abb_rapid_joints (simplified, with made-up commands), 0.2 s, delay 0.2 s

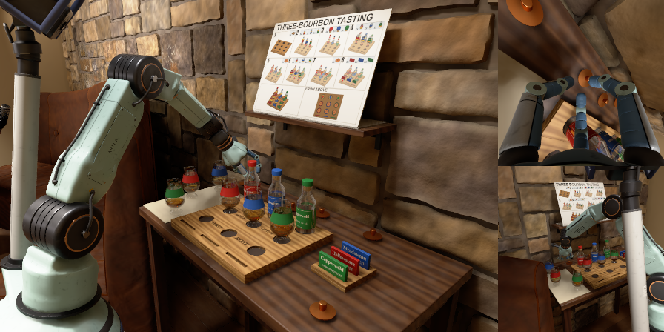R joints -23 21 94 -54 34 135, 607 150 92, 60 -18 -78, 17 -93 34, 26, tips 0 -20 147, 19 11 147, -17 10 146. Torso joints 157. Base. Camera -148 -772 486, 60 75 -29, 78 -63 -1
MoveAbsJ [-22.9,20.6,94.0,-53.8,34.0,135.3], v10, fine, tool0;
g_MoveTo 25.7;
Set_thumb [0.0,-20.5,146.7];
Set_index [19.3,11.2,146.8];
Set_middle [-17.0,10.0,146.4];
Set_torso [156.9];
Set_base [0.0,0.0,0.0];

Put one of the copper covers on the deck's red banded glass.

MoveAbsJ [-20.0,26.9,84.3,-49.2,38.2,137.0], v200, fine, tool0;
g_MoveTo 30.1;
Set_thumb [0.0,-23.3,146.7];
Set_index [20.3,12.5,146.8];
Set_middle [-20.1,11.7,146.5];
